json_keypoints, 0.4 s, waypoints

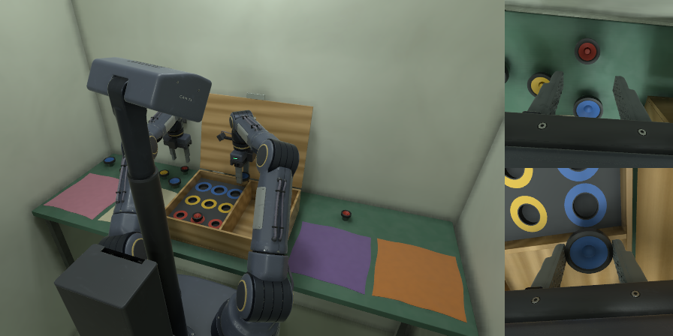R 537 37 156, 0 0 -100, 100 -5 0, 53. L 656 376 98, 8 -1 -100, 0 -100 1, 58. Base. Camera -417 -340 846, 79 28 -54, 34 -94 0
{"right": {"points": [537.2, 36.8, 276.1, 500.8, 38.7, 156.1, 573.4, 34.9, 156.0]}, "left": {"points": [645.8, 376.3, 217.2, 655.8, 336.8, 97.9, 655.8, 414.5, 97.4]}, "base": [0.0, 0.0, 0.000]}

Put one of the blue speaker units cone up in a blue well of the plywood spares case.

{"right": {"points": [538.3, 68.4, 232.1, 504.9, 68.7, 112.1, 571.8, 68.6, 112.1]}, "left": {"points": [667.6, 378.8, 161.4, 678.4, 339.7, 42.0, 678.3, 417.4, 41.8]}}
